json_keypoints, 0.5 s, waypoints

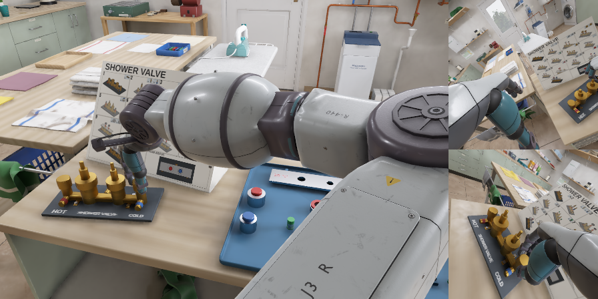R 750 3 73, 1 0 -100, 76 65 1, 21, tips 22 37 153, 34 78 155, 9 78 154. L 673 348 315, 0 0 -100, -100 0 0, 119, tips 21 14 152, 30 -130 154, 6 -130 154. Camera 165 -341 547, 84 19 -51, 22 -98 -1
{"right": {"points": [749.1, 3.0, 193.3, 734.5, -10.7, 73.1, 766.0, 16.0, 73.4], "thumb": [21.7, 36.7, 152.6], "index": [33.7, 78.4, 154.6], "middle": [9.0, 78.3, 153.7]}, "left": {"points": [673.4, 347.8, 434.7, 603.9, 347.8, 314.7, 742.9, 347.8, 314.8], "thumb": [21.5, 13.7, 151.9], "index": [29.9, -129.6, 153.6], "middle": [5.8, -130.1, 154.5]}}

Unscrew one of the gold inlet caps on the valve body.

{"right": {"points": [750.6, 3.3, 193.3, 734.2, -11.1, 73.4, 768.0, 16.0, 73.3], "thumb": [21.6, 35.6, 152.6], "index": [33.7, 79.4, 154.6], "middle": [9.2, 78.9, 153.7]}, "left": {"points": [673.4, 348.6, 434.4, 603.9, 348.6, 314.4, 742.9, 348.5, 314.4]}}
